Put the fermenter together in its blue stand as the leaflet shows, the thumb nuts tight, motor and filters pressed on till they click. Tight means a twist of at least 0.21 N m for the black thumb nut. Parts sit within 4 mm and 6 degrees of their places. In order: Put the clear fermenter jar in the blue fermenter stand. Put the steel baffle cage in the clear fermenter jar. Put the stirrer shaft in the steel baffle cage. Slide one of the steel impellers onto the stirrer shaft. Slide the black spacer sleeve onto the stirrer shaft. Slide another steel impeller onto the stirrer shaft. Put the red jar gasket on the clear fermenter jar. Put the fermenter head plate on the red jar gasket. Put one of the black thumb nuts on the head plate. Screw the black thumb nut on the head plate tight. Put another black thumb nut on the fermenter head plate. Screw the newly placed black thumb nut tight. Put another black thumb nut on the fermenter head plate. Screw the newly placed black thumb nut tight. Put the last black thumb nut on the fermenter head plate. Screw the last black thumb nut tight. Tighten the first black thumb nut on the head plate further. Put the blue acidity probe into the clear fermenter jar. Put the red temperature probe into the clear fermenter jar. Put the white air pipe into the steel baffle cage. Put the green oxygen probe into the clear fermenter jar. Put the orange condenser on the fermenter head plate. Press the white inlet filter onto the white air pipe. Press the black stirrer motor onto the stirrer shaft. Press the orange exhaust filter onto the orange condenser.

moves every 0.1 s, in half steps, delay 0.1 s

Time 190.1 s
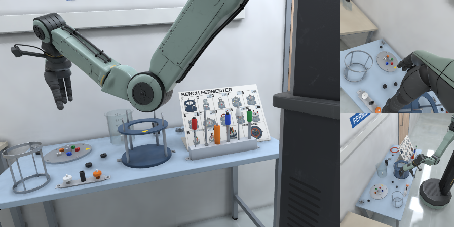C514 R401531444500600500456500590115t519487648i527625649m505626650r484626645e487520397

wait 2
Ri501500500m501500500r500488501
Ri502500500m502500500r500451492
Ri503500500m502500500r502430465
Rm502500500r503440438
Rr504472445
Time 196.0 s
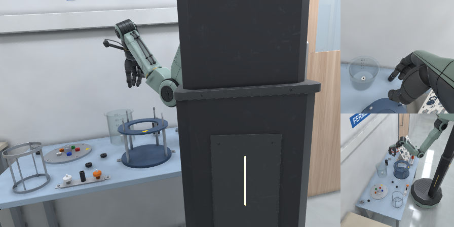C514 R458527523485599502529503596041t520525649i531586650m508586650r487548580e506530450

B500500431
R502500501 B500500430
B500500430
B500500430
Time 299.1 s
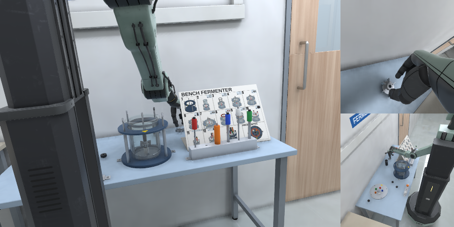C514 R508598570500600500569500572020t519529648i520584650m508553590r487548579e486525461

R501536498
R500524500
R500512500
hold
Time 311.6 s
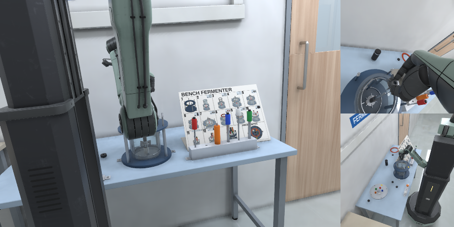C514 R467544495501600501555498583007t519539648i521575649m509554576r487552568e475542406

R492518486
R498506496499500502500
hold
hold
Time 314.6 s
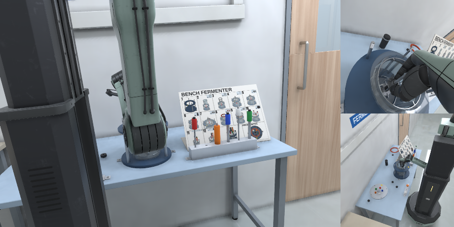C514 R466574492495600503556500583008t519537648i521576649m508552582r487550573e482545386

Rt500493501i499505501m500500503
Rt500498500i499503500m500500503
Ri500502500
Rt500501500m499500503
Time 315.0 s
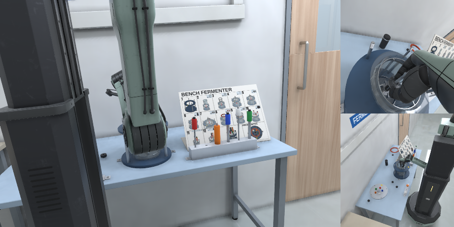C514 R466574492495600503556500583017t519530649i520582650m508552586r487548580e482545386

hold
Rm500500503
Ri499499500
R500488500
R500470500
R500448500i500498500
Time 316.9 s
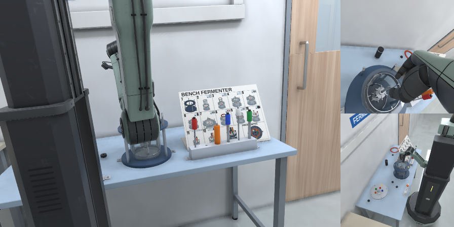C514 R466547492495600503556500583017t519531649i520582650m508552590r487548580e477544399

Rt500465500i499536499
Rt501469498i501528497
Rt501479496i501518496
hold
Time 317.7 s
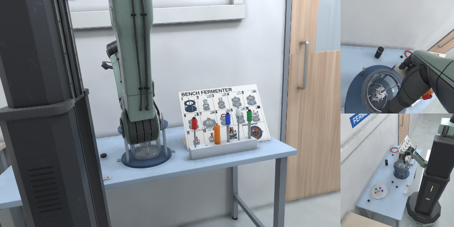C514 R466547492495600503556500583081t520487647i520623649m508552590r487548580e477544399

B506500497
B517500491
B529500485
B538499480
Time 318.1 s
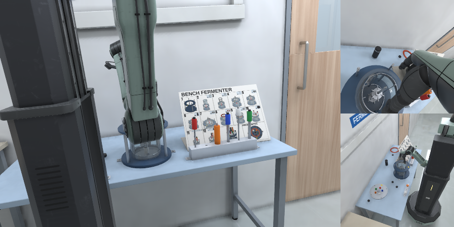C514 R471547493496600503557500582081t519487648i520623649m508552590r487548580e480544400

R509500500 B546499475
B552499473
B555499472
B555498471
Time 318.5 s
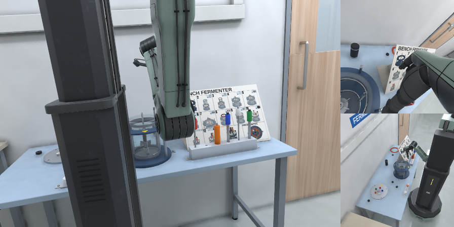C514 R502547495496600503563500578081t519487648i520623649m508552590r487548580e501544401

B552499472
B547499477
B540499479
B530499484
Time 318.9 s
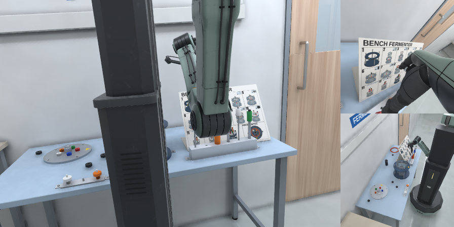C514 R534547494496600503569501572081t519487648i520623649m508552590r487548580e526544401

B519500491
B509500497
B506500499
B510500500
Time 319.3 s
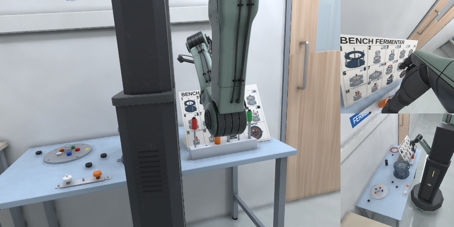C514 R544547493496600504571501570081t519487648i520623649m508552590r487548580e536544400

B519500500
B527500500
B535500500
B541500500
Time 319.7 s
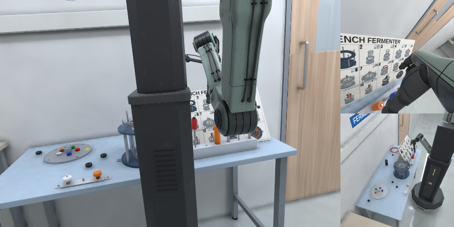C514 R553547493496600504571500570081t519487648i520623649m508552590r487548580e544544400

B547500500
R500500500 B552500500
B556500500
B558500500
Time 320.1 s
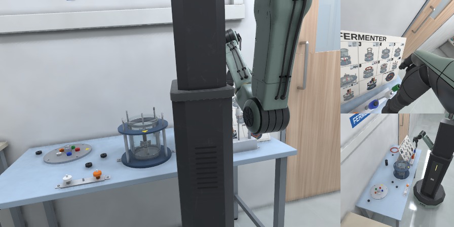C514 R574547492496600504571500570081t519487648i520623649m508552590r487548580e564544399

B560500500
B561500500
B561500500
B559500500
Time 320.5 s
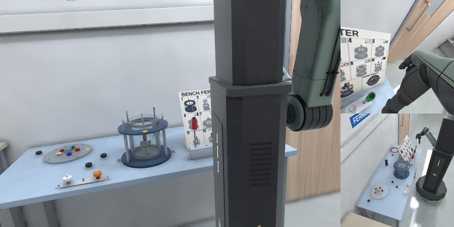C514 R601547492496600504571500570081t519487648i520623649m508552590r487548580e591544399

B556500499
B553500499
B548500500
B542500500
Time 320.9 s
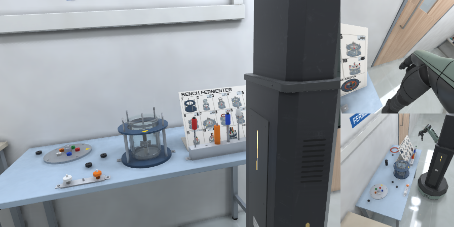C514 R627547491496600504571500570081t519487648i520623649m508552590r487548580e616544398

B535500500
B529500500
B521500500
B513500500
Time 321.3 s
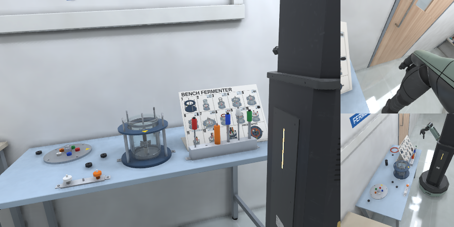C514 R641547491496600504571500570081t519487648i520623649m508552590r487548580e632544398

hold
B503500503
B506500508
B511500515
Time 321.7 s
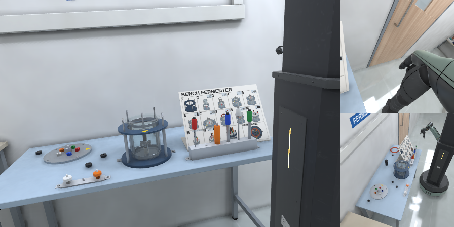C514 R643547491496600504571500571081t519487648i520623649m508552590r487548580e636544397

B516500521
B521500527
R500500500 B525501533
B529501539
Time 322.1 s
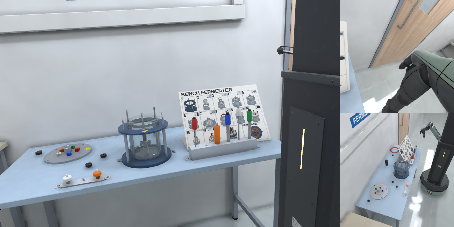C514 R644547492496600503566500575081t519487648i520623649m508552590r487548580e642544399

R499500502500498500500 B532501542
R502500501 B536501547
B540502552
B543502556
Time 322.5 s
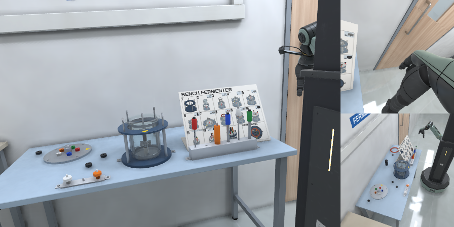C514 R643547495495600503554500584081t519487648i520623649m508552590r487548580e654544402

B545502558
B547503561
B549503564
B550503564
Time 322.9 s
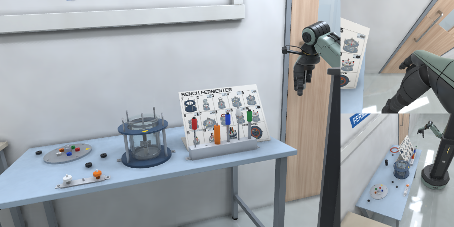C514 R642547499495600502537500593081t519487648i520623649m508552590r487548580e669544409

B551503566
B552503568
B553504568
B552504567
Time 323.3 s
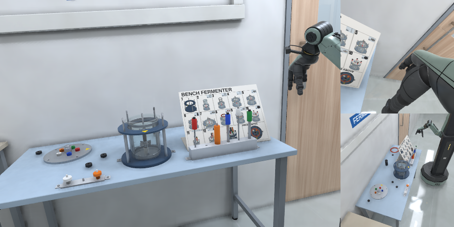C514 R640547503495600501517500598081t519487648i520623649m508552590r487548580e685544421

B551503565
B550503563
R498500499 B549503563
B547503560
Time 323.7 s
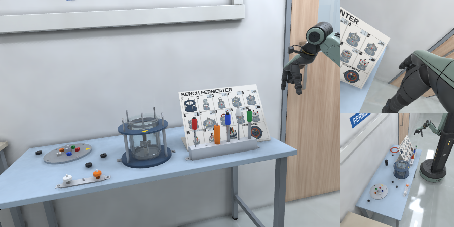C514 R637547507495600500497500600081t519487648i520623649m508552590r487548580e699544436

B544503557
B542503553
B539502549
B535502544
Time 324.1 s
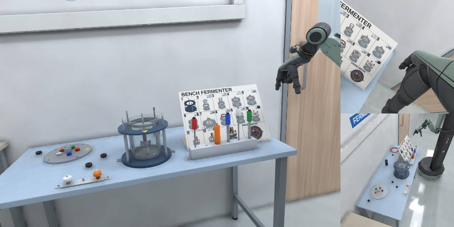C514 R634547510495600499479500598081t519487648i520623649m508552590r487548580e708544451

R500500500 B531502540
B528502535
B524501529
R500500500 B519501523
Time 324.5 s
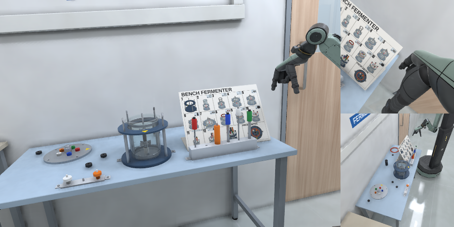C514 R632547511495600498467500594081t519487648i520623649m508552590r487548580e712544463

B514501519
B510501514
B506501508
R500500500
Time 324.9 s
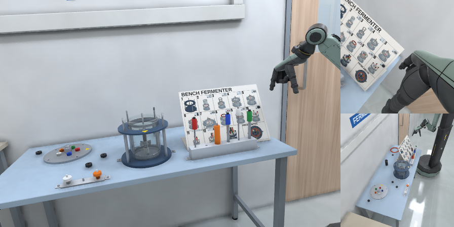C514 R632547513495600498463500593081t519487648i520623649m508552590r487548580e714544469

hold
hold
B500500500
hold
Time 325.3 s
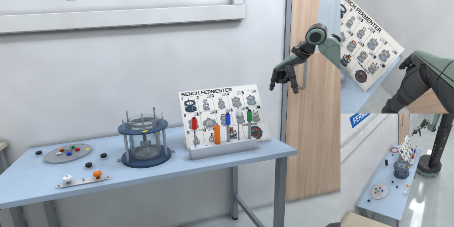C514 R632547513495600498463500593081t519487648i520623649m508552590r487548580e714544469

hold
hold
hold
hold
hold
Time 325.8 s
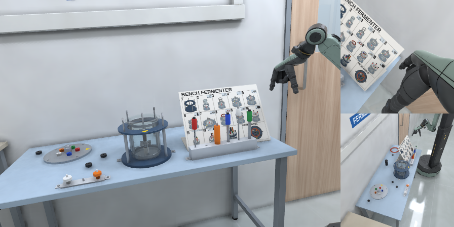C514 R632547513495600498463500593081t519487648i520623649m508552590r487548580e714544469

R500504500
R500518500e500518500
R500534500e500536500
R500546500e503544499
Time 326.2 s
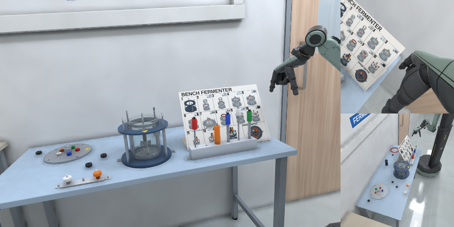C514 R632550513495600498463500593081t519487648i520623649m508552590r487548580e715545469

R500548500e505542499
R500546500e503540499
R500540500e500540500
R500540500e500540500
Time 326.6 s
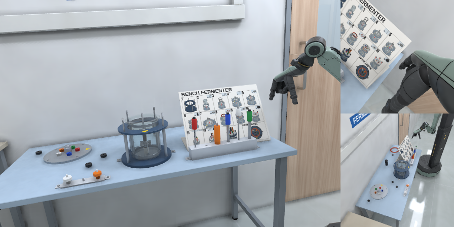C514 R632561513495600498463500593081t519487648i520623649m508552590r487548580e716555469

R500538500e500540500
R500528500e494538503
R500512500e491526504
hold
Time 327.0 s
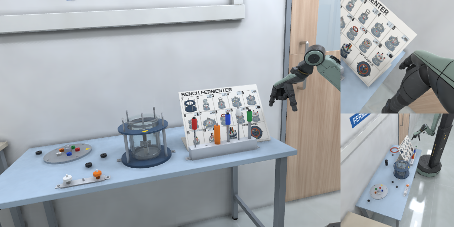C514 R632568513495600498463500593081t519487648i520623649m508552590r487548580e715563469

hold
hold
hold
hold
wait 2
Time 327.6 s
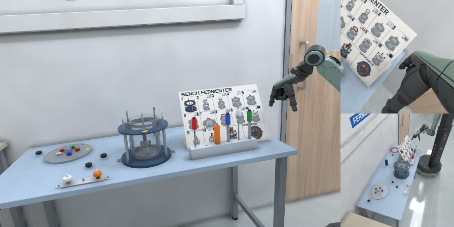C514 R632568513495600498463500593081t519487648i520623649m508552590r487548580e714565469

R517514498t500505501i499499500
R531532497500496500500t500508501i499495501
R539552508500488500500t500511501i500492501
R536564523500480500500t500510500i500493500
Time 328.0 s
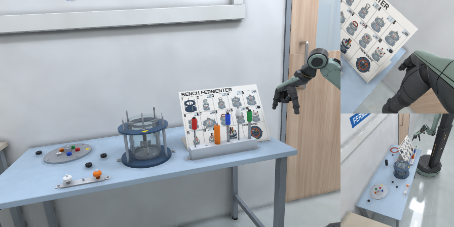C514 R636573513495600498460500592071t519494649i519616651m508552590r487548580e720565468

R515562538500474500500t500510500i500496499
R490552550503468499500t500510500
R473540556503466499500t500510499i500496499
R466532559503466499500t500510492i500493499
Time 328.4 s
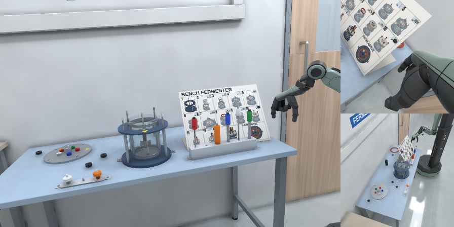C514 R637586522497600497441501581055t519507649i519610651m508552590r487548580e729566465

R464530560503466499500t501511486i500491496
R462530559502466501500t502509484i500490490
R462528559502466501500t502506487i501490486
R462528559502466501500t501506493i502491485
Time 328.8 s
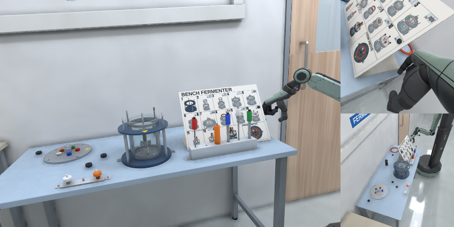C514 R629593535499600497422501563034t521521634i520596643m508552590r487548580e721565471

R462530559504466500500t501508497i503491490
R461530561504466500500t501505499i502491495
R453528566502466501500t500501500i500497499
R445526572502468501500t500498500i500497500
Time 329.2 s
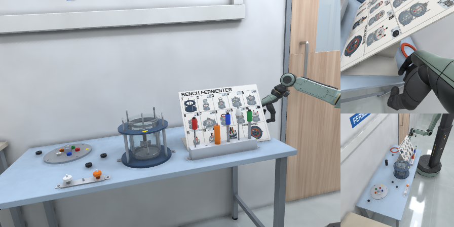C514 R621599548500600499408501540021t522528629i523585631m508552590r487548580e712563481

R439520576502474501500t500499500
R434514571502480501500t500503500
R435506566503488502500t500503499i500497499m500500499
R435502562503492502500t500501500i500499500
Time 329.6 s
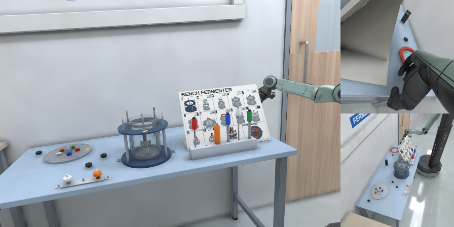C514 R607604564501600499403501522020t522528629i523583631m508552590r487548580e698555498

R437500558
R440498553t500501500i500501500
R446498547
R456496537
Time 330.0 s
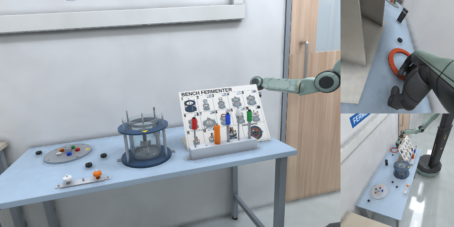C514 R594605576501600499402501520019t522529629i523582630m508552589r487548580e685543512

R467496525
R484496512
hold
R500498500
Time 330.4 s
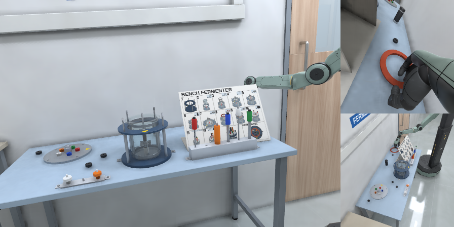C514 R588605580501600500402501520018t522530628i523582630m508552589r487548580e678533519

hold
R498504499
R496520500500498500500
R493532501
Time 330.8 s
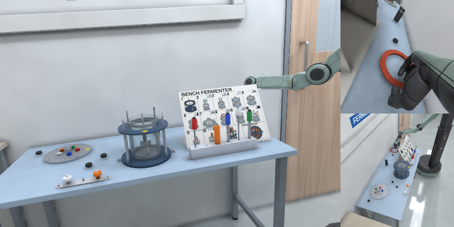C514 R588605580500600500402500520018t522530628i523582630m508552589r487548580e678533518

R495532501
R499524502
R500512500
R503506499
